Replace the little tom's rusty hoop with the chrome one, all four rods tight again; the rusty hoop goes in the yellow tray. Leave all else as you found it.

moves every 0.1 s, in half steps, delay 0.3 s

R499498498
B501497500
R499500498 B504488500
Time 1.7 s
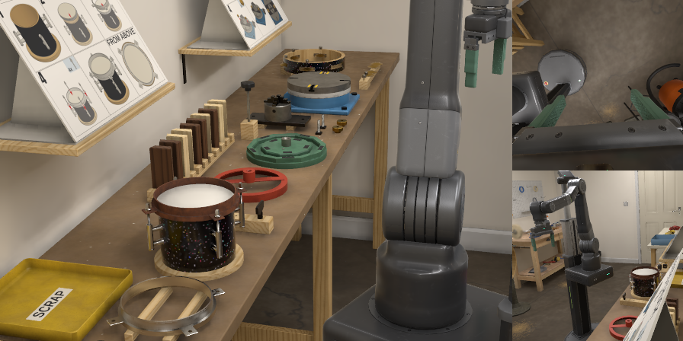C521 R609611655500600500563500577110e568528576

B508475500
B511463500
B514453500
B516446500
B518441500
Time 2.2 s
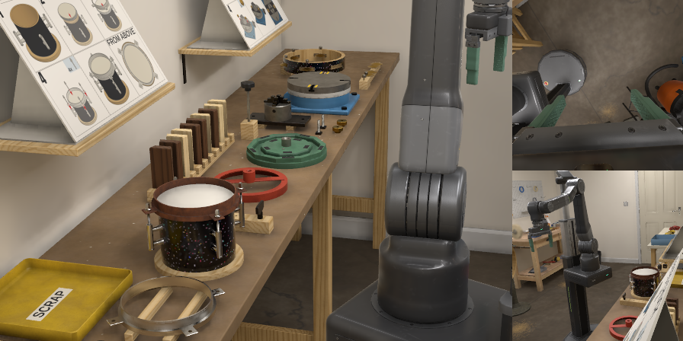C521 R612611662500600500563500577110e570528581

B519439500
B519439500
B518442500
B516448500
B514456501
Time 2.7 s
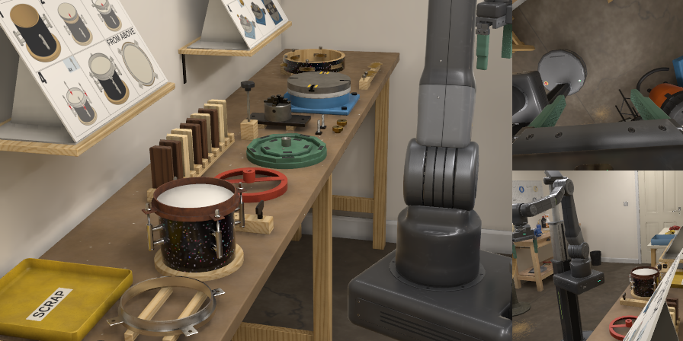C521 R624612692500600500563500577110e581528609

B511466501
B507477500
B503489500
hold
hold
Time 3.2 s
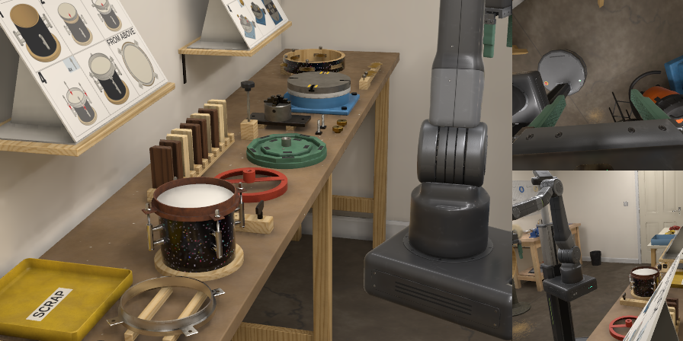C521 R633612715500600500563500578110e591528634

hold
hold
hold
hold
hold
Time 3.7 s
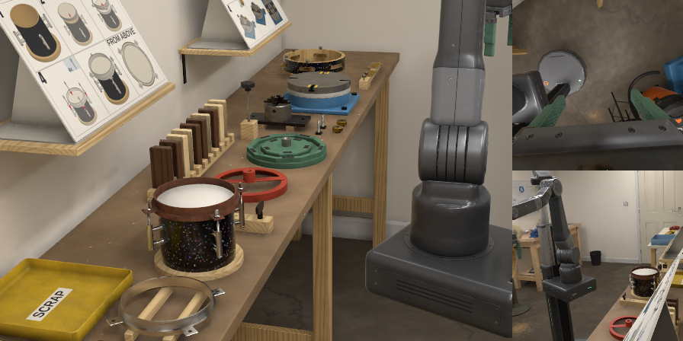C521 R634611716500600500563500578110e593528637

R471508488500488500460
R441516477500476500460
R417520471500468500460
R409522467500464500500
R405526465500464500460
R404526464501464502460
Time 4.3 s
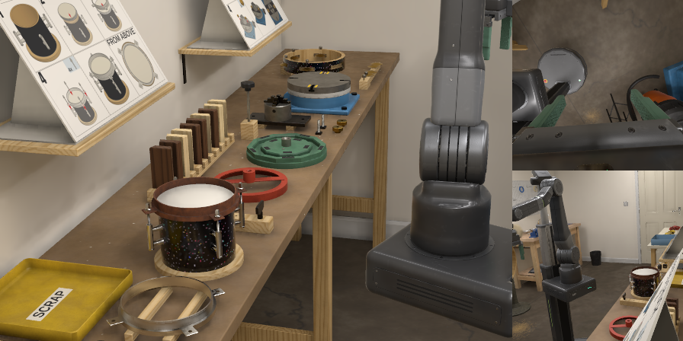C521 R628613714500600500556500583110e591527634

R404526464501462502467
R405524463500462500500
R406524464498462501500
R405526465498462501500
R403526467501462502500
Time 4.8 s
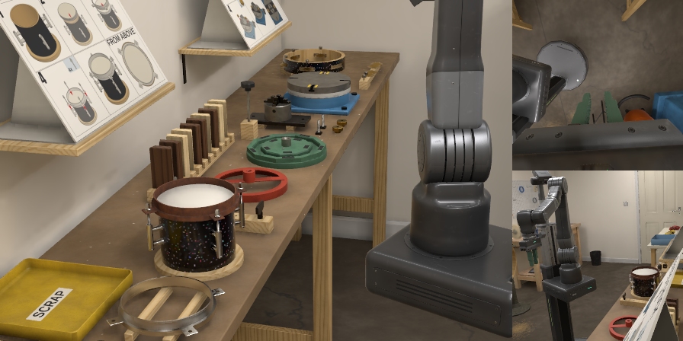C521 R603620706500600500525500597020e586525622

R405526465501462502500
R405526465500462503500
R405526465498462501500
R405526465498462501500
R405526465500462503500
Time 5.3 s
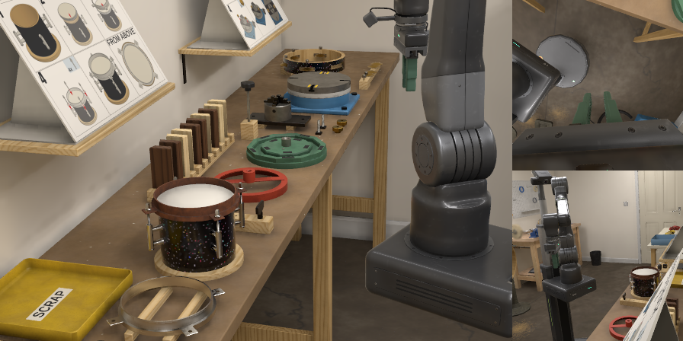C521 R577627697501600500490500599020e586525616

R405526465500462503500
R403526467500462503500
R403526467498462501500
R403526467500462500500
R403526467501462502500
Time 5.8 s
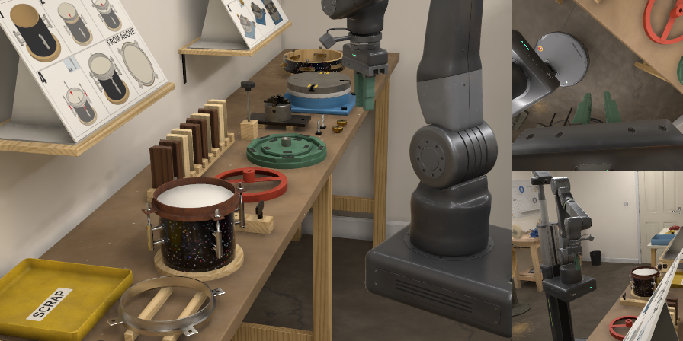C521 R552635688500600500456500590020e584525618

R403526467500462503500
R405526465498462501500
R406526467498462501500
R406528467500462503500
R412534470500464503500
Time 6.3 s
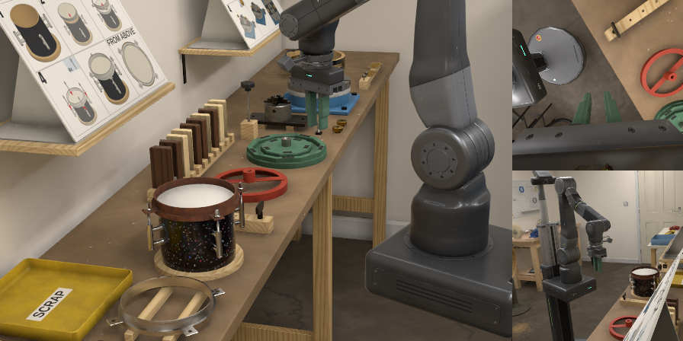C521 R527642679501600500427500569020e574526624

R428550474498468501500
R446568483498474501500
R468574490500480503500
R483568496500486503500
R495550497
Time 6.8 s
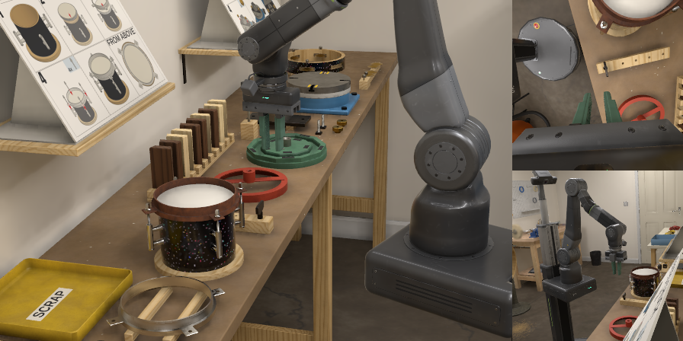C521 R503651671501600500409500541020e556530628

R499534498500498500500
R503524500
R503518500
hold
R502502499
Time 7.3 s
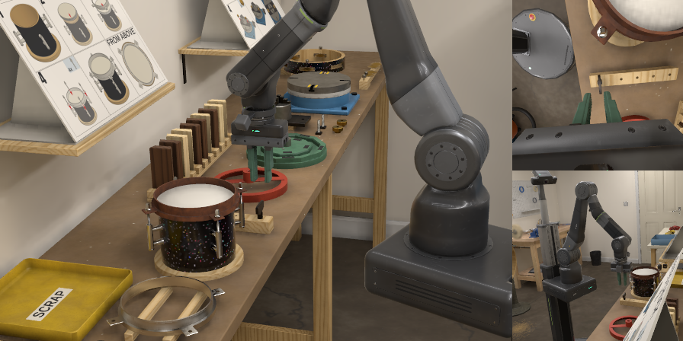C521 R498667670500600500405500530020e543536633

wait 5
R503498500
hold
hold
R502498499
hold
R500508500
R497528500
R494538500
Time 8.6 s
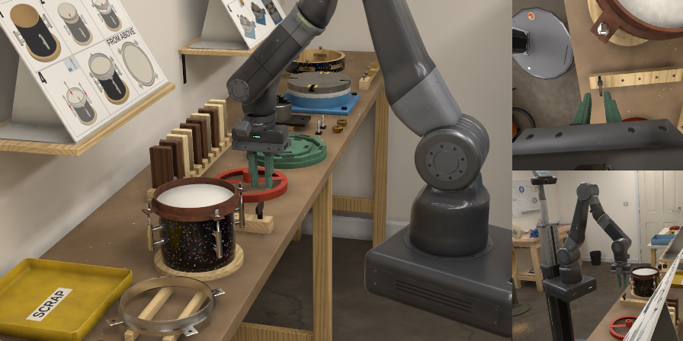C521 R499669670500600500405500530020e541537634

R494534500
R497528500
R500524500
R503522500
R503520500
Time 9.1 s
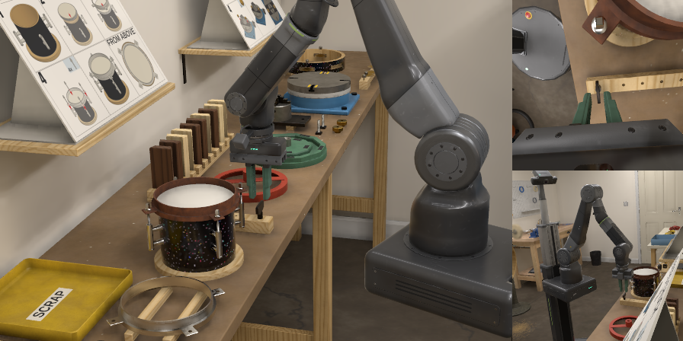C521 R497677670500600500405500530020e535540636

R502518499
R500514500
R502508499
R503502500
hold
